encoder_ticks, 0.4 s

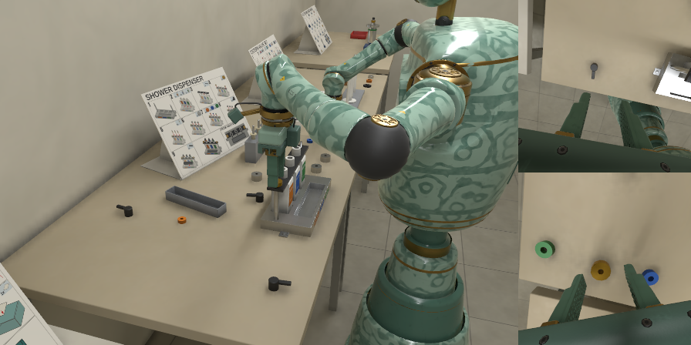R joints 91 80 -121 97 -113 64 -118, 361 -494 44, 1 1 -100, 87 49 1, 52. L joints 98 78 -85 128 135 -117 -90, 351 336 271, 0 0 -100, 0 -100 0, 39. Torso joints 379. Base. Camera 124 1206 730, 26 -86 -45, -96 -29 0
3084,2962,669,3153,767,2777,705,52,3169,2932,1077,3506,3583,713,1025,39,379,0,0,2048

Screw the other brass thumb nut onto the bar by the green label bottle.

3079,2959,669,3151,768,2766,711,52,3170,2935,1075,3506,3588,706,1033,39,379,0,0,2048
